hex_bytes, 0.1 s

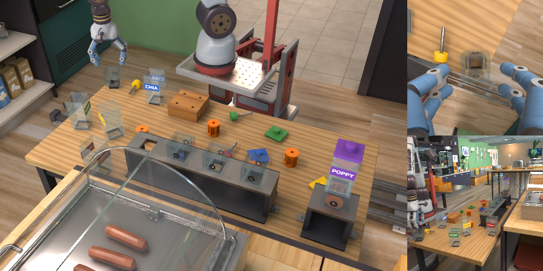R -350 750 1302, 1 100 -1, -100 1 0, 73, tips 18 -45 146, 18 45 146, -18 45 146, -18 -45 146. Base. Camera 865, -1 65 76, 100 1 0

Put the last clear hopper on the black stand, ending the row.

7FD7FF83C8008008006A1800800800800800800800800800800800800800800800
